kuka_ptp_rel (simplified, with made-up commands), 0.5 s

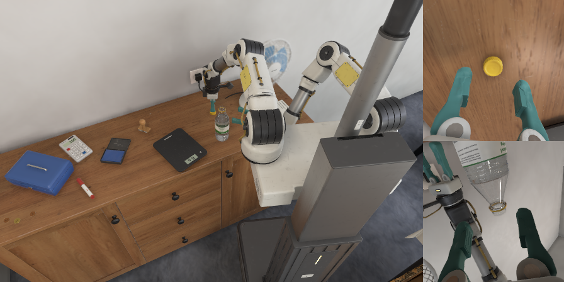R joints -10 75 34 119 -34 -79 -33, 340 206 967, 50 86 1, -86 50 0, 55. L joints -2 67 -23 77 32 43 52, 531 294 862, -1 -1 -100, -99 11 1, 52. Torso joints 738. Camera -539 383 1839, 65 -5 -76, -10 -99 -2

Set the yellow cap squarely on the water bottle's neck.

R: PTP_REL {A1 -1.51, A2 0.61, A3 0.90, A4 -3.46, A5 1.21, A6 2.22, A7 0.49}
